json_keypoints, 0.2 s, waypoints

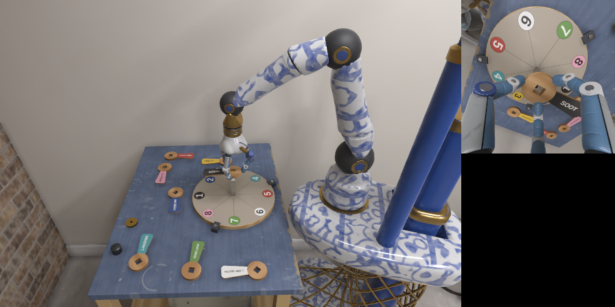R 433 52 145, -1 0 -100, 92 40 -1, 51, tips 0 -32 146, 29 18 146, -30 18 146. Base. Camera 174 814 784, 27 -77 -58, -95 -32 -2
{"arm": {"points": [433.7, 51.8, 264.8, 400.3, 38.0, 145.1, 465.3, 66.3, 144.6], "thumb": [0.0, -31.7, 146.1], "index": [29.1, 17.6, 145.8], "middle": [-29.8, 17.6, 145.7]}, "base": [0.0, 0.0, 0.000]}

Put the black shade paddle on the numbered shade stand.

{"arm": {"points": [439.1, 44.3, 264.6, 413.0, 32.9, 144.7, 464.4, 55.1, 144.5], "thumb": [0.0, -8.7, 136.6], "index": [-0.1, 0.4, 131.2], "middle": [-1.5, 0.8, 132.1]}, "base": [0.1, -0.1, 0.000]}
